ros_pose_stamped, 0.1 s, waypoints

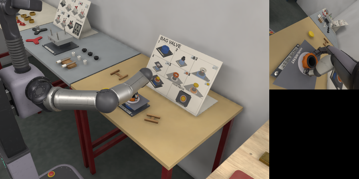R 484 -223 917, 0 -2 -100, 17 98 -2, 49, tips 12 8 104, 20 70 105, 5 70 105, -8 36 47. Base. Camera -225 -1060 1766, 53 61 -59, 75 -66 -1
pose: {position: {x: 0.4838, y: -0.2231, z: 0.9173}, orientation: {x: -0.087, y: -0.996, z: 0.009, w: 0.000}}
gripper: {position: 0.0492}
thumb: {thumb_x: 0.0123, thumb_y: 0.0084, thumb_z: 0.1044}
index: {index_x: 0.0200, index_y: 0.0703, index_z: 0.1051}
middle: {middle_x: 0.0049, middle_y: 0.0702, middle_z: 0.1049}
ring: {ring_x: -0.0083, ring_y: 0.0359, ring_z: 0.0467}
base: {forward: 0.0000, left: 0.0000, turn_left: 0.000}

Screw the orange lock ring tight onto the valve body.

pose: {position: {x: 0.4838, y: -0.2229, z: 0.9133}, orientation: {x: -0.304, y: -0.953, z: -0.001, w: -0.004}}
gripper: {position: 0.0344}
thumb: {thumb_x: 0.0134, thumb_y: 0.0309, thumb_z: 0.1013}
index: {index_x: 0.0189, index_y: 0.0607, index_z: 0.1046}
middle: {middle_x: 0.0047, middle_y: 0.0596, middle_z: 0.1035}
ring: {ring_x: -0.0082, ring_y: 0.0350, ring_z: 0.0475}
base: {forward: -0.0001, left: -0.0008, turn_left: 0.000}
